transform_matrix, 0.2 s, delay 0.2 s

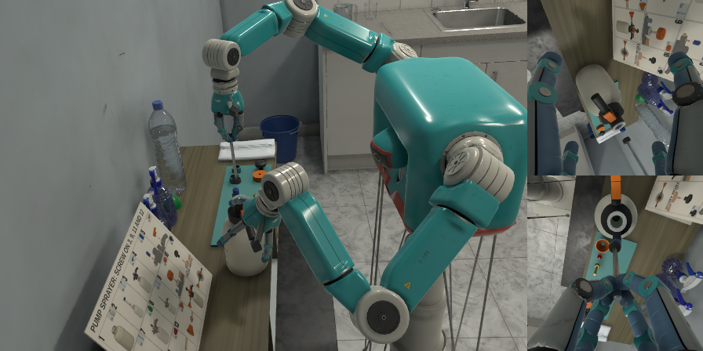R 508 -90 388, 1 1 -100, 84 -54 0, 3, tips 0 -6 123, 9 0 123, 0 10 124, -7 0 123. L 478 175 289, 39 -44 -81, 82 57 8, 126, tips 0 72 123, 72 0 124, 0 -73 124, -73 0 123. Base. Camera 431 1061 981, 0 -85 -53, -100 5 -8
right matrix: 0.543 0.840 0.008 0.508 0.840 -0.543 0.014 -0.090 0.016 -0.001 -1.000 0.388; gripper: 0.003; thumb: 0.000 -0.006 0.123; index: 0.009 0.000 0.123; middle: 0.000 0.010 0.124; ring: -0.007 0.000 0.123
left matrix: -0.428 0.817 0.387 0.478 0.695 0.571 -0.437 0.175 -0.578 0.082 -0.812 0.289; gripper: 0.126; thumb: 0.000 0.072 0.123; index: 0.072 0.000 0.124; middle: 0.000 -0.073 0.124; ring: -0.073 0.000 0.123
base: 0.000 0.000 0.000

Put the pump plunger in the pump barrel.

right matrix: 0.513 0.858 0.006 0.506 0.858 -0.513 0.014 -0.051 0.015 -0.002 -1.000 0.378; gripper: 0.000; thumb: 0.000 0.004 0.117; index: -0.004 0.001 0.115; middle: 0.000 -0.006 0.115; ring: 0.007 0.001 0.115
left matrix: -0.428 0.817 0.387 0.478 0.694 0.571 -0.438 0.176 -0.579 0.081 -0.812 0.289; thumb: 0.000 0.073 0.123; middle: 0.000 -0.072 0.124
